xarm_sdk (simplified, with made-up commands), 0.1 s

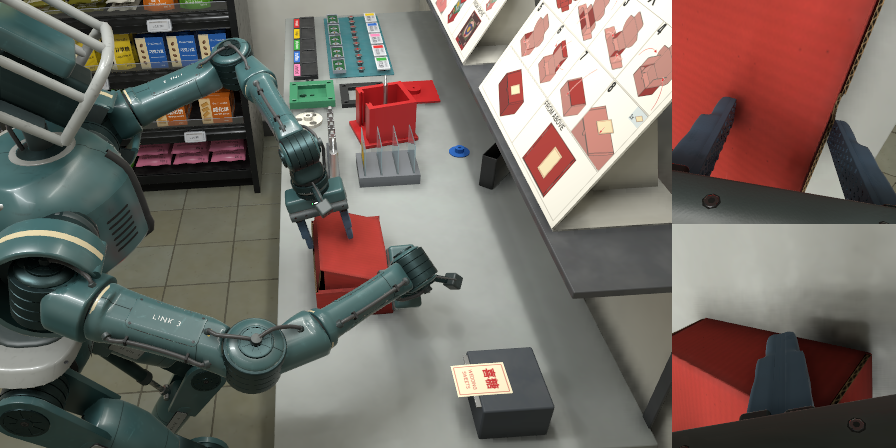R 601 -65 37, 3 65 -76, -4 -76 -65, 0. L 485 24 101, 21 -1 -98, -98 6 -21, 70. Base. Camera 381 -921 889, 10 78 -62, 99 -15 -4
right.set_servo_cartesian([600.9, -64.8, 37.0, -139.8, 0.4, -2.7])
right.set_gripper_position(0)
left.set_servo_cartesian([485.3, 24.1, 101.4, -167.8, 0.4, -93.7])
left.set_gripper_position(543)
base.move(0.0, 0.0, 0.0)

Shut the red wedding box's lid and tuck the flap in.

right.set_servo_cartesian([605.9, -70.1, 41.4, -139.7, 0.4, -2.7])
left.set_servo_cartesian([480.5, 23.8, 93.7, -179.7, 0.4, -93.7])
base.move(0.1, 0.2, 0.0)
